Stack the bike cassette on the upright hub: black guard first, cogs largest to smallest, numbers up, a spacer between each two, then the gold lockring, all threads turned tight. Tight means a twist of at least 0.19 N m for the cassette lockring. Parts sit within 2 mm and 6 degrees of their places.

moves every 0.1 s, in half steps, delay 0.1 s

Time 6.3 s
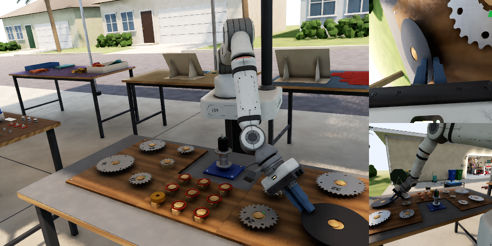C518 R570621416549565443457576549010e544515511

R500494504480500483500
R500486504474500477500
R501478502474500475500
R502472499472500476500
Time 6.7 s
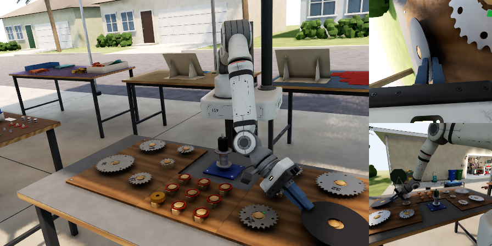C518 R571619416556552435466585539005e541516511

R500470500473500478500
R497454504481498485500
R494432510491498491500
R485410528495498494500
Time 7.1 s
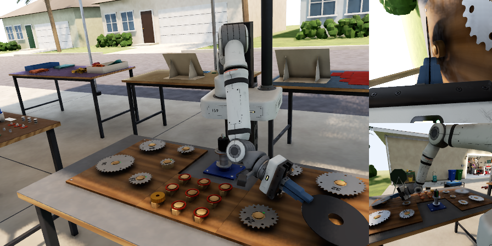C518 R571613416562531428480595523001e539518510

R472406546495498494500
R459412564493496495500
R453424574492496493500
R448436586492496493500
